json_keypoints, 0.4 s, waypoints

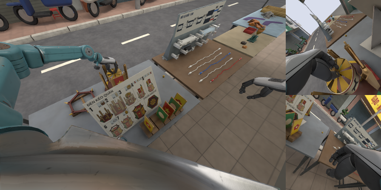R 520 -430 238, 3 -1 -100, 81 59 2, 21, tips 15 29 124, 24 65 125, 6 65 125. L 567 364 164, 2 -3 -100, -86 51 -4, 7, tips 15 -36 125, 24 -56 125, 6 -60 126. Base. Head 15 56. Camera 108 18 647, 54 15 -83, 26 -97 0
{"right": {"points": [516.1, -429.3, 357.7, 503.5, -442.0, 237.3, 536.9, -417.8, 238.3], "thumb": [15.0, 28.6, 124.0], "index": [24.0, 64.9, 125.0], "middle": [5.9, 64.9, 125.0]}, "left": {"points": [564.1, 367.6, 283.9, 555.3, 371.2, 163.5, 578.7, 357.2, 164.4], "thumb": [14.8, -35.6, 124.7], "index": [24.3, -55.8, 125.5], "middle": [6.2, -60.1, 125.6]}, "base": [0.0, 0.0, 0.000], "head": [0.263, 0.978]}

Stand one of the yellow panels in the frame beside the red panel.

{"right": {"points": [516.1, -429.2, 356.8, 503.2, -442.2, 236.4, 537.2, -417.6, 237.4], "thumb": [15.1, 28.6, 124.0], "middle": [5.9, 64.9, 124.9]}, "left": {"points": [564.1, 367.6, 283.9, 550.2, 374.2, 163.3, 583.8, 354.2, 164.7], "thumb": [14.8, -28.6, 124.6], "index": [24.3, -65.3, 125.2], "middle": [6.2, -67.7, 125.5]}, "head": [0.245, 0.978]}
